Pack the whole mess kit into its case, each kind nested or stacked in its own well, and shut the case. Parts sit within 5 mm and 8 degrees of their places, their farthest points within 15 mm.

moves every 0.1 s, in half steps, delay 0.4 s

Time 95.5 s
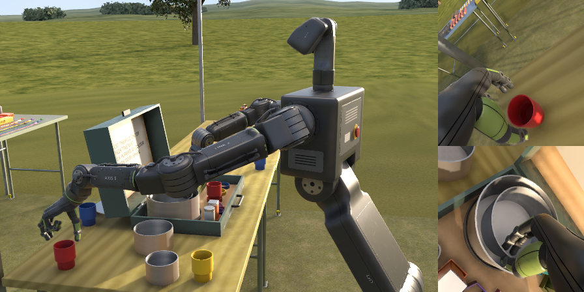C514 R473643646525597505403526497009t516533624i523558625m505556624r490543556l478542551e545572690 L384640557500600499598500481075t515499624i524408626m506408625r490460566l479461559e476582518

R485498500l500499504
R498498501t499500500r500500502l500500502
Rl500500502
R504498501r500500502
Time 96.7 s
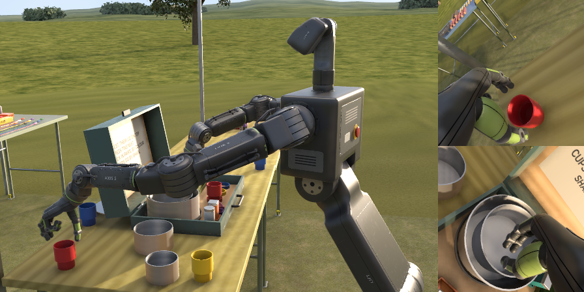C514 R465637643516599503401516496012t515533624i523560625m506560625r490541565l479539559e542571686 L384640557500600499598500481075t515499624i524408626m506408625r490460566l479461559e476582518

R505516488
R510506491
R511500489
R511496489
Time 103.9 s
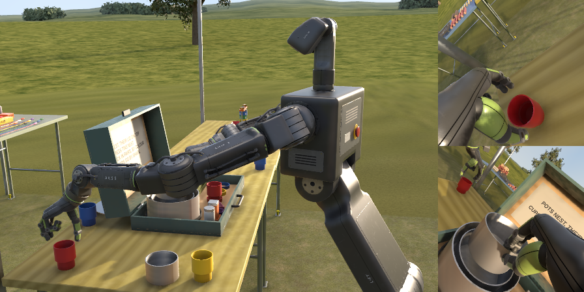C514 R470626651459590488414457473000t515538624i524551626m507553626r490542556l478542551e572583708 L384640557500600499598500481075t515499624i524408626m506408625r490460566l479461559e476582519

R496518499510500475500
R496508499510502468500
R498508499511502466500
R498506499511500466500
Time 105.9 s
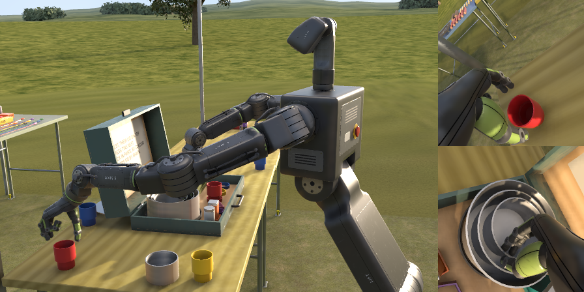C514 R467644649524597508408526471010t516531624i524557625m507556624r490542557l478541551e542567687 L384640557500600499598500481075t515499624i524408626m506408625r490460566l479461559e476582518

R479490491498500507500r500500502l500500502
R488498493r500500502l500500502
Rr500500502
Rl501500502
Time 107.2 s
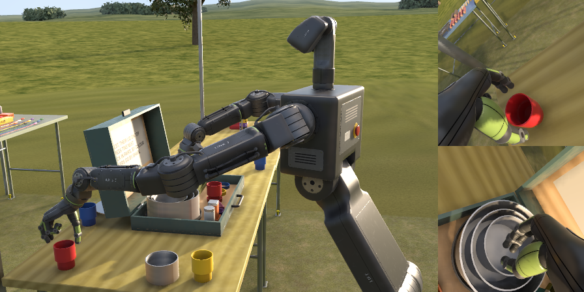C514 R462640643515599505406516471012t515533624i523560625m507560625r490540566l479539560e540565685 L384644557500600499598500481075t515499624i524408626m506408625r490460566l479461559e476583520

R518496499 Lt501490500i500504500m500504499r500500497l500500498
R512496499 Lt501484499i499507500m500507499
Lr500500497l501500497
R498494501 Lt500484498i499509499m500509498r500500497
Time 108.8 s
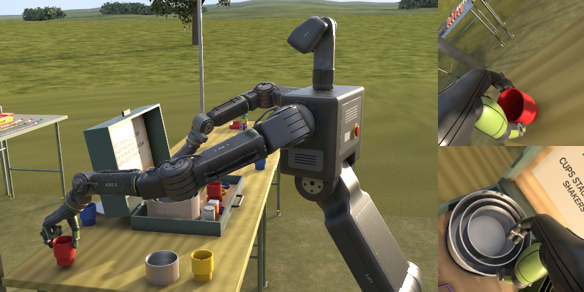C514 R468630660512599502401512489052t515513624i523580625m507580625r490540566l479539560e551557697 L384642557501600499598499480054t515487625i523418625m506418625r490459557l478459552e476583519

R522498608499532504500e539502527 L558430565500514500500
R524502608499532504500e536506523 L569460576500518500500
R524500609501532504500 L573474583502520499500
R524500608503532503500 L578490586499520498500
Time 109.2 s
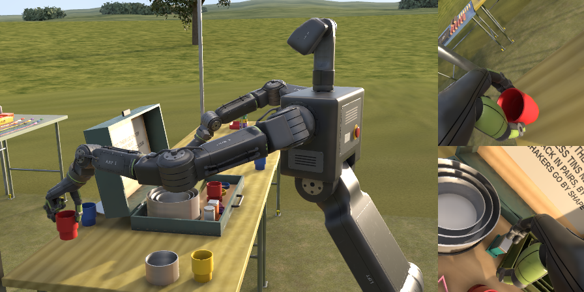C514 R473631683509600500401509513053t515513624i524580625m507580625r490540566l479539560e561556705 L389622562500600499597500475054t515487625i523418625m506418625r490458556l478458551e476576514

R524498608503532503500 L578492586500520500500
R523500606503532503500e519502509 L577496584502522499500
R524500608503532503500 L577498584501522498500
R522498608503532503500 L578498586499520498500
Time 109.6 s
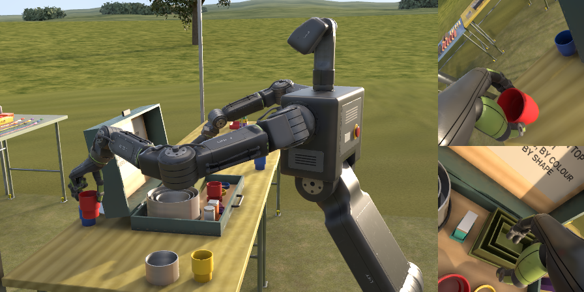C514 R477631706506600498407506536053t515513624i523580625m507580625r490540566l479539560e570557710 L404616580500600499592500462054t515487625i523418625m506418625r490457556l478458551e477576513

R524502608503532503500 L577498584500520500500
R523500606504532505500 L576496585500522500500e487508541
R523502604503530503500 L577496584500522500500e485506550
R520514586503526503500 L577496584500520500500e486508554
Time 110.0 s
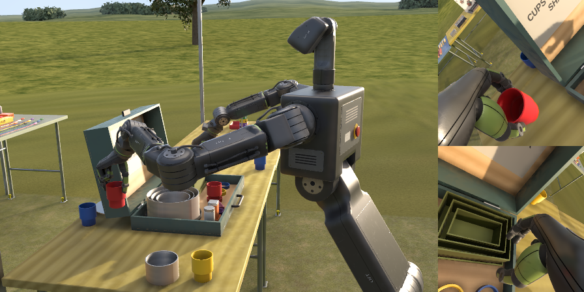C514 R482632729504600498418504557053t515513624i524580625m507580625r490540566l479539560e574558712 L420616598500600499585499448054t515487625i523418625m506418625r490457556l478458551e475578518

R514528565503520503500 L576496585502520499500
R507536533502510501500 L575496583501520498500
R503530510 L577496582499520498500
R501516498 L575496583500520500500
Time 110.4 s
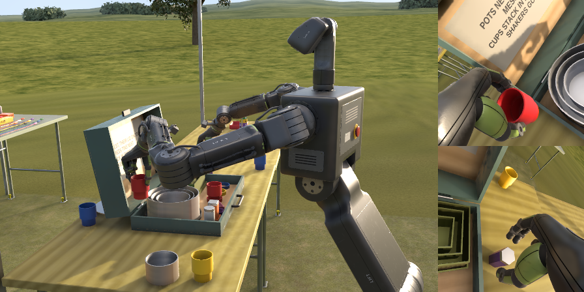C514 R487633751501600499433501574053t515513624i523580625m507580625r490540566l479539560e574562712 L436616617500600499576499435054t515487625i523418625m506418625r490457556l478458551e472580527

R503504497 L575496583501520502500
L575496583502520499500e501502577
L577498584502522499500
L577498582500522500500
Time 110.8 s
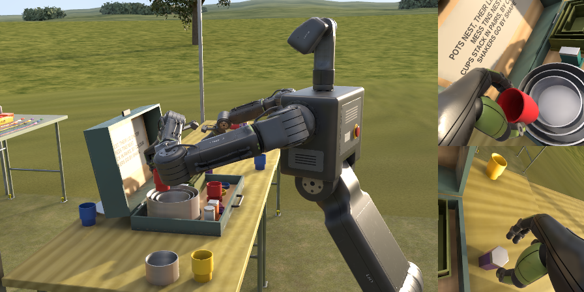C514 R487640756500600500436500577053t515513624i524580625m507580625r490540566l479539560e571567711 L452616635500600499566499425054t515487625i523418625m506418625r490457556l478458551e471582542

L575498583500520500500
L574496581502520499500
L577496582502520499500
L577496582500520500500e528492586
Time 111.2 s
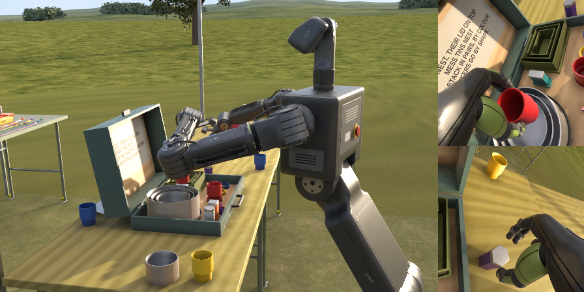C514 R488640756500600500436500577053t515513624i524580625m507580625r490540566l479539560e572566711 L470616656500600498551499414054t515487625i523418625m506418625r490457556l478458551e472583559

L574500579500520500500e531490581
L556520561502516501500
L538542541502510501500
L519546517502506499500
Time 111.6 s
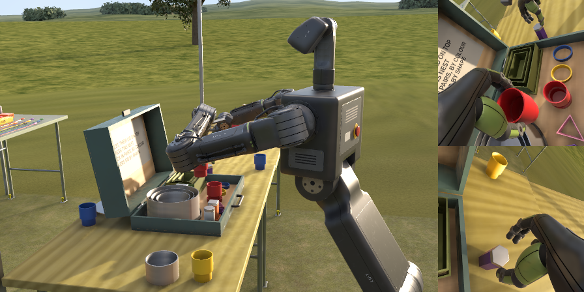C514 R488640756500600500436500577053t515513624i524580625m507580625r490540566l479539560e572567711 L484616672500600498540499408054t515487625i523418625m506418625r490457556l478458551e477583577

L507538502
L499520496
hold
hold
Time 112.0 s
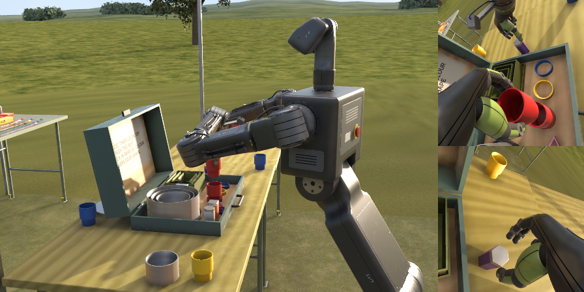C514 R488640756500600500436500577053t515513624i524580625m507580625r490540566l479539560e572567711 L493623682499600499531499405054t515487625i523418625m506418625r490457556l478458551e482585586

hold
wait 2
R500496494 L498498492
R500496492
hold
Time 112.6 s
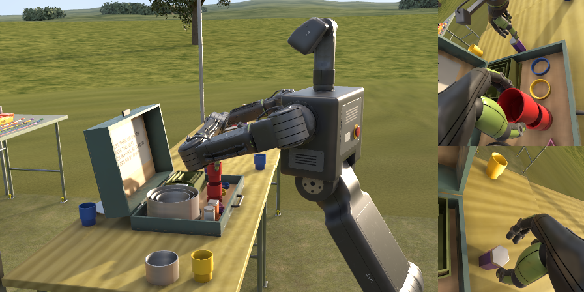C514 R488640756500600500436500577053t515513624i524580625m507580625r490540566l479539560e572567711 L493626682500600499531499405054t515487625i523418625m506418625r490457556l478458551e483587585

hold
R501498498 L501500498
R501506498500502500500e488500493 L501508498499500502500
R501516496e490510493 L501520496497498503500
R501524496e485516492 L501530496497498503500
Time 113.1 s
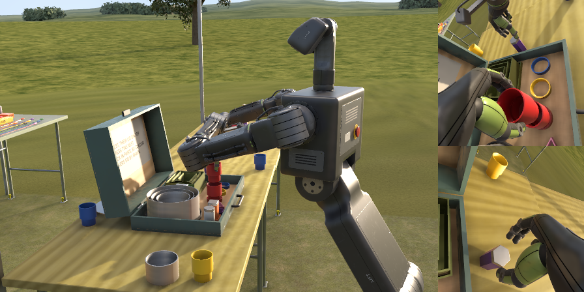C514 R488640755500600500436500577053t515513624i524580625m507580625r490540566l479539560e572566711 L493626682500600499531499405054t515487625i523418625m506418625r490457556l478458551e482587585

R503534497t500507500i500494500m500494500e485528492 L501538496
R499526498t500502500i500499500m500499500e485524490 L501530498
R501524496t501507499i500497499m500497499r500500499l500500499e489522491 L501530496t500488499i500506500m500506499
R501508496t500504500i500495500m500495500r500500501l501500500e492510494 L501514498t500496500i500502500m500502500
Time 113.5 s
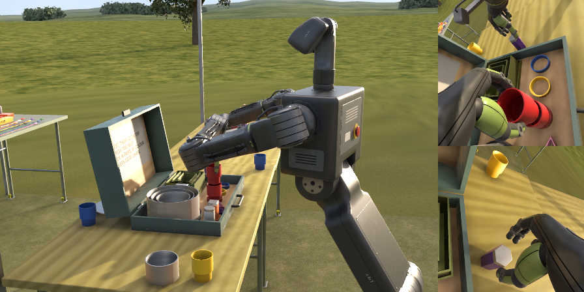C514 R488644755501600500437500577053t515513624i523580625m507580625r490540566l479539560e570568710 L493631681498600497532498405054t515487625i523418625m506418625r490457556l478458551e483589585

Ri500495500m500495500r500500501 Lt500501500i500499500m500499500
Rt500503500i500496500m500496500 Lt500503500i500497500m500497500
Rt500503500i500495500m500495500 Lt500504500i500495500m500495500
Rt500504500 Lt500507500i500493500m500493500r500502504l501502504
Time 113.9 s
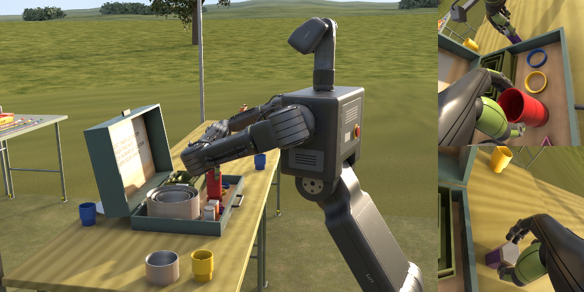C514 R487649755500600500437500577041t515520624i524576625m507575625r490540566l479539559e568571709 L493636681498600497532498405055t515488625i524417625m506418625r490457556l478458551e484591585

Rt500501500i500501500m499500500 Lt500505500i500496500m500496500l500501503
Rt500508499i500499500m500498499r500500498l500500499 Li500499500r500502506l501502505
Rt501514497i499496499m500495498r500500497l500500497 Ll500501503
Rt501515497i499493499m500493498 Lr500500504l500500503
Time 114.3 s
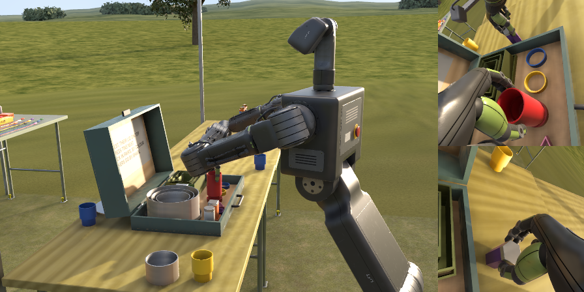C514 R487649755500600500437500577034t515521624i524570625m507570625r490540566l479539560e568571709 L493636682498600497532498405066t515493625i524412625m506412625r490457557l478459552e484591585

Rt501515496i499491498m499491497r500500497l500500497 Lr500500502l500500502
Rt501514497r500500497 Lr500500502
Rr500500497l501500498 L499494496r500500502l500500501
Rt501515497r500500497l501501498 L499482496l501500501
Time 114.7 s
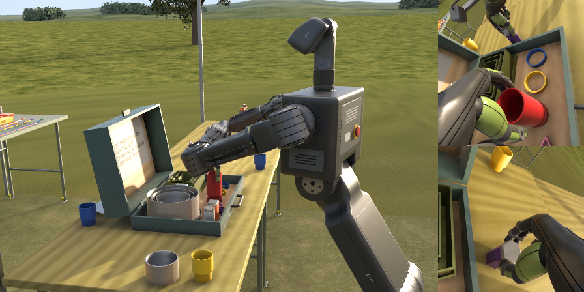C514 R487649755500600500437500577032t515524624i523571625m506571625r490540564l479539557e568571709 L493636682498600497532498405070t515496625i524411625m506411625r490459563l478460557e484591585

L501466496
Rm500492498r499500497l500500498 L500440494
R503494497 L497426482500502500500t500496500i500506500m500506500l500501501
R503482497t500515496r500501498l500501498 L487440447502508499500t500490500i500512500m500512500r500501500
R501466496 L478468413502514499500t500490500i500512500m500512500e457488419
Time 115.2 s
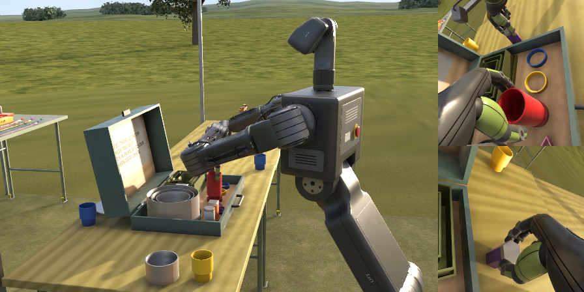C514 R487649755500600500437500577032t515524624i523570625m506570625r491540560l479540554e568571709 L493634681498600497532498405070t515496625i524411625m506411625r490459566l479460559e484590585

R500442492 L472490392502516499500t500490500i500512500m500512500
R502422485500498500500r499501499l499501499 L472498385502516499500t500490500i500512500m500512500
R505408474500496500500 L473504387502516499500t500490500i500506500m500505500
R508404460500494500500 L473504389502516499500t500490500i500506500m500506500
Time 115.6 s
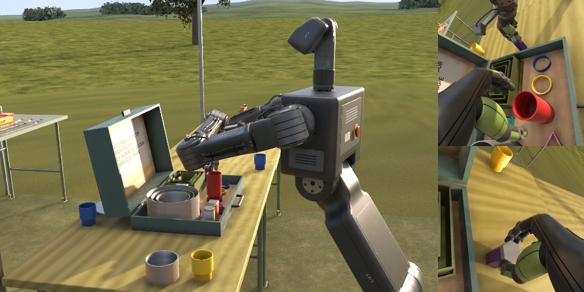C514 R488647756500600500437500577032t515524624i523570625m506570625r490540557l479541552e569569710 L491622675498600498529499404055t515489625i524419626m506419626r490460566l479461559e477586576

R508414440500490500500r500502499e528442511 L473504389502516499500t501497499i500504499m500504499
R509428421499486498500e531452508 L473504387502516499500t500496500i500502500m500503500
R511446406499484498500e529464507 L471504388504518499500t500495499i500503499m500502499
R511462397498482501500e522472504 L471504388502518499500t500498500i500500501m500500501
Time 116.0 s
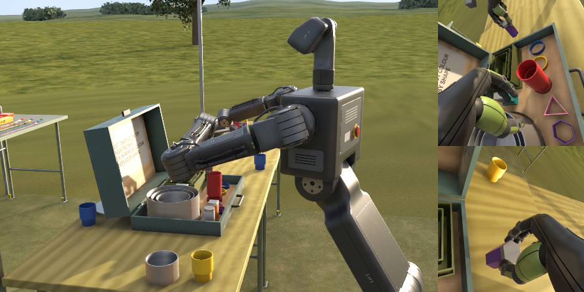C514 R488631752500600500435500576032t515523624i523570625m506570625r490541556l478542551e576559713 L485622651497600500517501401031t515477625i524431626m506431626r490460566l479461560e472586551

R510474393498482501500e515480502 L471502390502516499500m500499500
R512482393499482498500e508484500 L472504392502516499500i500499500m500499500
R512482393499480498500 L472504392502516499500
R512480393500480500500 L471502390502516499500
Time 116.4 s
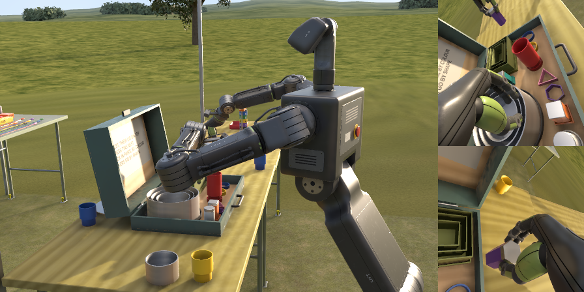C514 R489617735500600501428500569032t515523624i523570625m506570625r490543555l478542551e583550715 L479623628498600503504503400021t515471624i524435625m506435625r490460566l479461560e474583524

R512480395498482501500 L471504390502516499500
R512482395498482501500 L472502392502516499500
R510482395499480498500e478480489 L474504393501518498500
R510482395499480498500 L472504394501518498500
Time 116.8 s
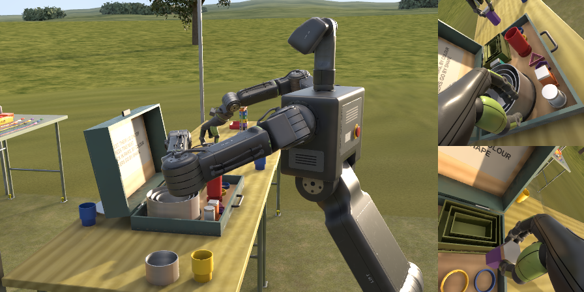C514 R491613712500600501419500558032t515523624i523570625m506570625r490543555l478542551e584547715 L473624604499600505493505400023t515472624i524435625m506434625r490460566l479461560e483576502

R512484395500482500500 L472502392502516499500
R514490394498482501500 L474502391502516499500
R513500397498482501500e457490481 L474502393502518499500
R513514399500482500500 L474502393502518499500
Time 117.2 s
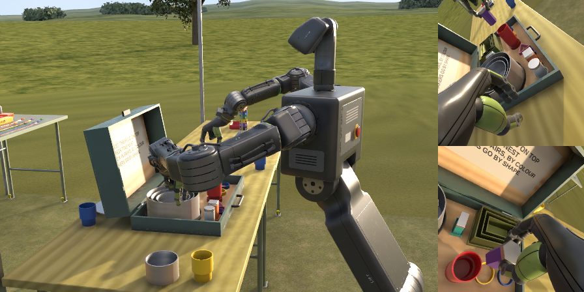C514 R493609689500600501411500546032t515523624i523570625m506570625r490543555l478542551e580543713 L467625581501600507481507402023t515472624i524435625m506434625r490460566l479461560e494568488

R512534407500482500500 L472504394502518499500
R510556416498484499500 L474506393501516498500
R509576435498488499500 L476516399502516499500
R508588454500492500500e455554479 L479532408500514500500
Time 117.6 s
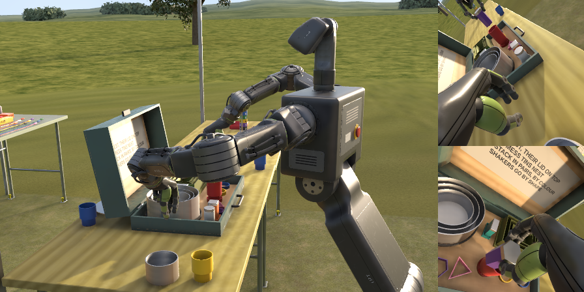C514 R495609667500600501406499534032t515524624i523570625m506570625r490543555l478542551e571542709 L460625558502600509470509405023t515472624i524435625m506434625r490460566l479461560e501560482

R508588475501494502500e469556484 L485556440500510500500
R504580486e478552489 L494570471500506500500
R503560495 L502564491
R502538499 L502542499
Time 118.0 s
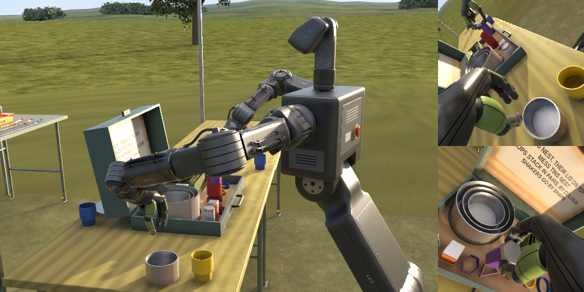C514 R496622650501600500403501524032t515524624i523570625m506570625r490543555l478542551e561551704 L455628535504599511459512410023t515472624i524435625m506434625r490460566l479461560e502559481

R504520501 L502520501498500501500
L504504501
hold
R502496501
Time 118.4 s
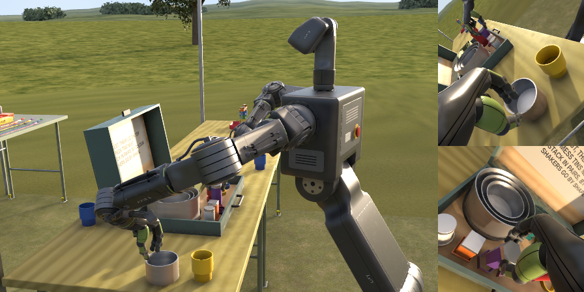C514 R496638647500600501402500522032t515524624i523570625m506570625r490543555l478542551e558560703 L453642529505599511456512411023t515472624i524435625m506434625r490460566l479461560e499565484

hold
hold
R503498503 L503496503
R502498506 L504496505
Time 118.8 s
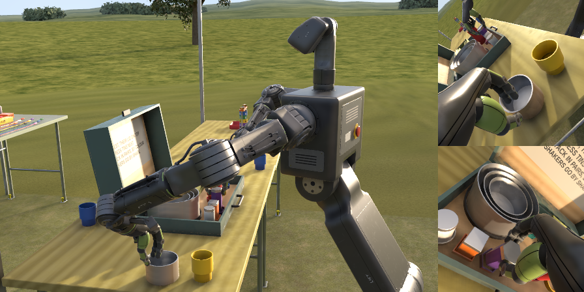C514 R497640647500600501402500522032t515524624i523570625m506570625r490543555l478542551e558561703 L453643529505599511456512411023t515472624i524435625m506434625r490460566l479461560e499565484

hold
hold
hold
R504506499500502500500 L502512501
R504514499500504500500 L504526501t500495500i500504500m500505500
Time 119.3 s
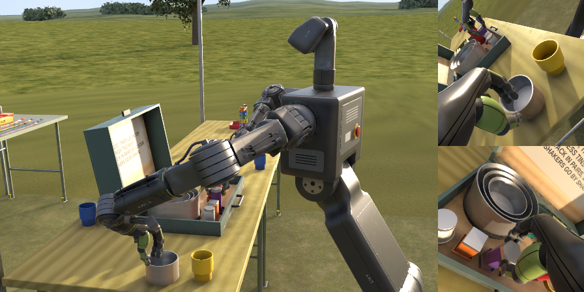C514 R496640648500600501402500522032t515524624i523570625m506570625r490543555l478542551e558561703 L453643529505599510456512411023t515472624i524435625m506434625r490460566l479461560e499565484

R504522499 L504534501
R504524499 L502530501t500495500i500504500m500505500
R504522499 L502518501t500496500i500505500m500505500
R502518501t500511498i500494499m500493498 Lt500496500m500505500
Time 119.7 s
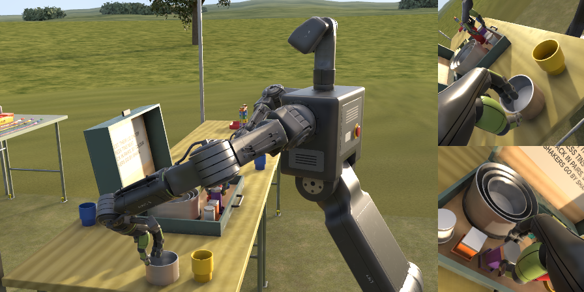C514 R497641648500600501403500523032t515524624i523570625m506570625r490543555l478542551e558563703 L453645529505599511455512411022t515472624i524435625m506434625r490460566l479461560e498566484

R502508501t500504500i500498500m500498500 Lt500496500i500505500m500505500
Rt500499500i500501500m500501500 Lt500496500i500505500m500505500
Rt500497500i500504500m500503500 Lt500496500i500505500m500505500
Rt500496500i500505500m500505500 Lt500495500i500505500m500505500
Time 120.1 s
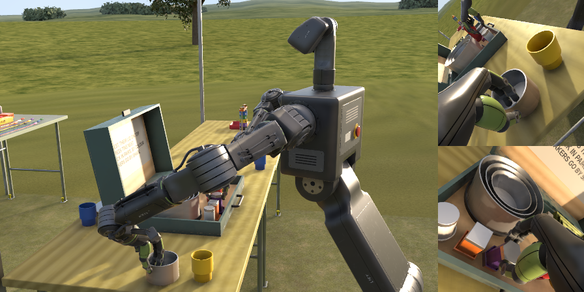C514 R497646648500600501403500524032t515523624i523570625m506570625r490543555l478542551e557567702 L453651529505599511455512411010t515466624i524441625m506441625r490460566l479461560e497569486

Rt500494500i500506500m500506500r500498504l501498504 Lt500496498i499501499m500502498
Rt500496500m500504500l501499503 Lt501490496i498504498m499504497r500499498l500499498
Ri500502500r500498507l501498505 Lt501484494i498506497m499506496r500500497l501500497
Rl500499503 Ll501499497
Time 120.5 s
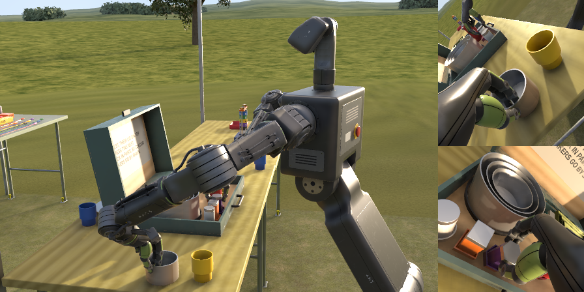C514 R497647648500600501403500524037t514521624i524573625m506573625r490543555l478542551e557567702 L453651529505599511455512411001t515462625i524446626m506446626r490460566l479461560e497569486

Rt501500500r500500504l500500503 Li499507497m500507497r500500497l501499497
Rr500500502l500500503 Li498508497r500500497
Rr500500502l501500502 Ll500500498
R502496501r500500502 Li498507497r499500497l500500498
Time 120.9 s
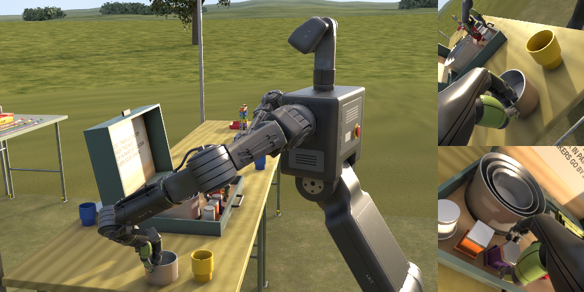C514 R497647648500600501403500524046t514516624i524577625m506578626r490540562l478540555e557567702 L453651529505599510455512411000t515460624i523446625m506447625r491460563l479461557e497569486

R502484501l501500501e495484497
R502466501 L504494499r500499497l500499498
R506440507500502500500 L504482499502500499500
R512420520500506500500 L502466501
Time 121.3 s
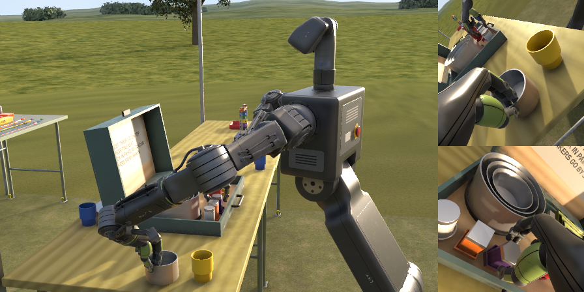C514 R497647648500600501403500524046t515516624i524577625m506578626r490540565l478539559e557567702 L453651529505599511455512411000t515460624i523447625m507447625r491460560l479460554e497569486

R527422546500512500500e543444527 L502442506504500499500m499507496r499499499l500499499
R541438572500518500500e564454536 L503420512505498496500
R550454590500522500500e582468541 L505406526505492496500
R554466597500524500500e592478541 L509404545506486498500r500498499
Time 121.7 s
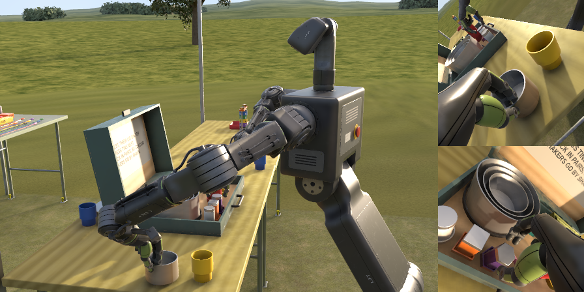C514 R497638649500600501403500525046t515516624i524577625m506578626r490541566l479539559e560559704 L453649529506599511456513411000t515460624i523446625m507447625r490459557l479459552e498567485

R555472599499524498500e595482534 L508416566506480498500
R555474599499524498500e596488525 L509436585503476497500
R554474597500524500500e602492522 L510456597502472499500
R554474597500526500500e599496514 L512472603502470499500
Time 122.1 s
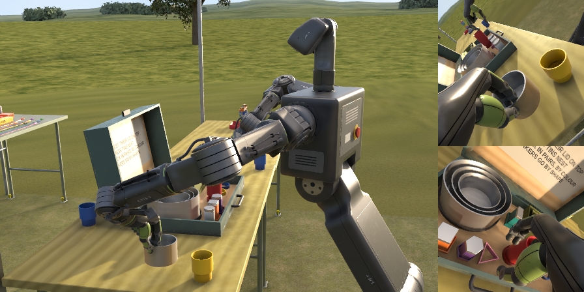C514 R506625664500600501408500538046t515516624i524577625m506578626r490541566l479539559e577551713 L454632533507599515459516410000t515460624i523446625m507447625r490458557l478458551e502560481

R554472597502526499500 L513480606502468499500
R554476597501524498500 L514488610502468499500
R555472599500524500500 L512488611501468502500
R555472599500526500500 L512488611501468502500
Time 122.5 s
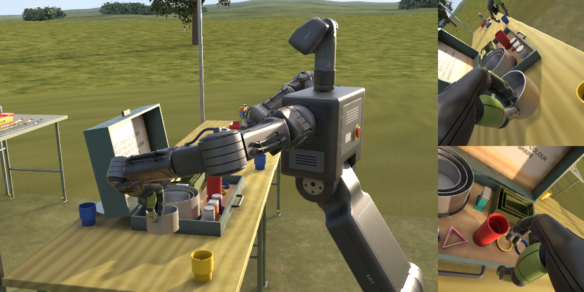C514 R517620685500600500416500554046t515516624i524577625m506578626r490541566l479539559e599549718 L455620552504598517477518404000t515460624i523446625m507447625r490457556l478458551e502558481

R555474599500526500500 L514486610502468499500e458536537
R554472597500524500500 L514486608502468499500e453534546
R554472597502524499500 L514486608500468500500
R554472597502524499500 L514486608500466500500
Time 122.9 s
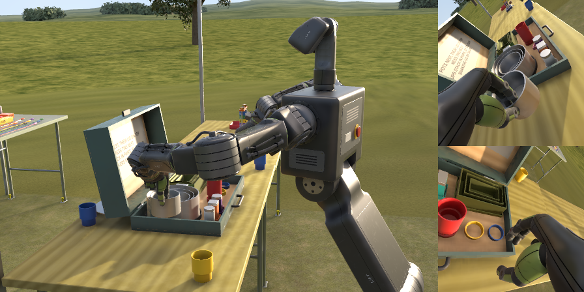C514 R529615706500600500428500569046t515516624i524577625m506578626r490541566l479539559e619552717 L457618575500598517499517402000t515460624i523446625m507447625r490457556l478458551e497564485

R550476590500524500500 L511488607501466502500
R544476577500520500500 L509488607502466501500
R533482557502516499500 L509488607502466501500
R523488537502510499500 L510494603501468502500
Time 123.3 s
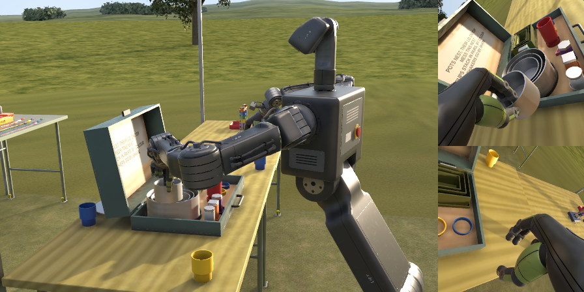C514 R541609727501600500441501581046t515516624i524577625m506578626r490541566l479539559e633555714 L460616599496598517522517404000t515460624i523446625m507447625r490457556l478458551e486573498

R511492518 L509518583500474500500
R505496503500502500500 L505542557500480500500
R501496496 L503550526
L502538506
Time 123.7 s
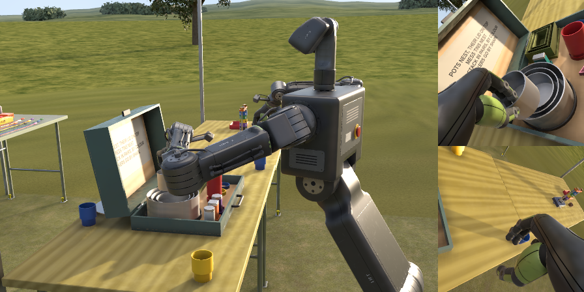C514 R549605743501600499453501588046t515516624i524577625m506578626r490541566l479539559e637557712 L461614622491598516544518412000t515460624i523446625m507447625r490457556l478458551e475583521

L501520496502500501500
hold
hold
hold
